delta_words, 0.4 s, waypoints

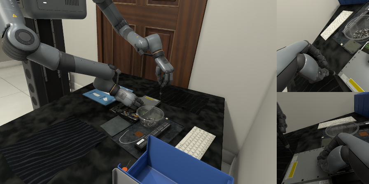R 40 427 751, 64 63 45, 58 -1 -82, 0, tips 17 38 122, 24 50 125, 6 44 71, -13 40 63. L 151 334 809, 3 100 5, -67 -2 75, 8, tips 17 -34 123, 24 -57 124, 6 -59 124, -14 -43 56. Base. Camera 960, 3 44 90, 100 -7 0

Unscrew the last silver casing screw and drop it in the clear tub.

R down 2 tipaway 0t498501500i500502500m500500501r500500500 L right 1 up 2 near 3 tipnear 2 cw 41 tipleft 2 close 8t505465483i499519492m500520488r500500500 B500500500
